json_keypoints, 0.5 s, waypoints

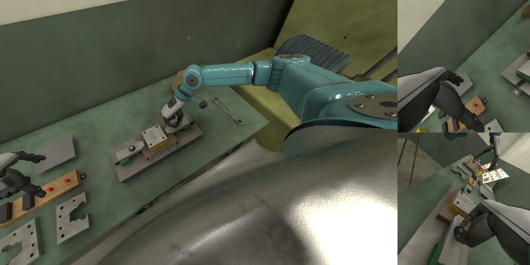R 431 -133 957, -1 -1 -100, 18 98 -1, 5, tips 14 32 124, 15 60 125, 7 44 64. L 424 294 1051, 0 0 -100, -100 0 0, 96, tips 15 12 123, 21 -106 124, 4 -106 125. Base. Head -34 59. Camera 95 -37 1441, 42 -28 -86, -55 -83 0
{"right": {"points": [431.7, -132.0, 1076.7, 428.6, -145.7, 956.8, 433.1, -121.1, 956.5], "thumb": [14.3, 32.1, 124.0], "index": [15.5, 60.5, 125.1], "middle": [7.0, 43.7, 63.7]}, "left": {"points": [423.5, 294.4, 1171.2, 365.5, 294.3, 1051.2, 481.5, 294.3, 1051.2], "thumb": [15.1, 12.0, 123.1], "index": [21.2, -105.7, 124.2], "middle": [4.1, -106.2, 125.3]}, "base": [0.0, 0.0, 0.000], "head": [-0.587, 1.036]}

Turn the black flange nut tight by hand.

{"right": {"points": [430.7, -131.9, 1075.3, 420.5, -136.2, 955.4, 439.0, -128.8, 955.2], "thumb": [17.3, 47.1, 119.0], "index": [17.4, 45.9, 119.8], "middle": [6.0, 44.7, 62.7]}, "left": {"points": [423.7, 294.3, 1171.2, 365.7, 294.3, 1051.2, 481.7, 294.3, 1051.2]}}
